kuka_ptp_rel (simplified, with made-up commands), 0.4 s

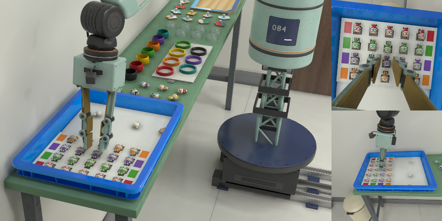R joints 23 77 36 5 55 -23, 1113 -423 61, 22 -1 -98, -4 -100 0, 33. Torso joints 201. Camera 2162 67 847, -83 -23 -51, -28 96 3

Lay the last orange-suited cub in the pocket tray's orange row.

PTP_REL {A1 -2.49, A2 -6.67, A3 13.59, A4 -5.70, A5 -3.19, A6 30.83}
GRIP(26.8)
